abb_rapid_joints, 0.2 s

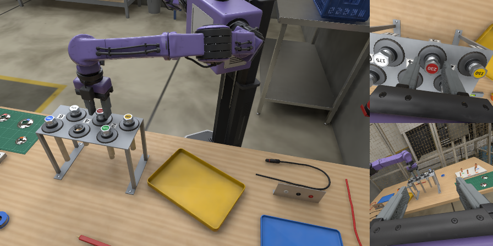R joints 153 112 54 113 125 70 -61, 453 -349 441, 54 84 -7, 82 -55 -18, 94. L joints 119 37 56 71 86 100 -132, 607 278 250, 1 0 -100, -80 60 -1, 43. Torso joints 722. Camera 608 949 780, -30 -67 -68, -92 38 3
T_ROB_R: MoveAbsJ [152.7,112.0,54.2,113.4,125.3,69.9,-60.5], vmax, fine, tool0;
T_ROB_R: g_MoveTo 94.0;
T_ROB_L: MoveAbsJ [119.0,37.0,55.8,71.3,86.1,100.0,-131.5], vmax, fine, tool0;
T_ROB_L: g_MoveTo 43.5;
Set_torso [722.5];

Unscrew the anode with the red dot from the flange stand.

T_ROB_R: MoveAbsJ [152.7,111.9,54.1,113.3,125.4,69.8,-60.6], vmax, fine, tool0;
T_ROB_L: MoveAbsJ [118.9,36.8,55.8,71.0,86.1,100.0,-131.6], vmax, fine, tool0;
T_ROB_L: g_MoveTo 3.5;
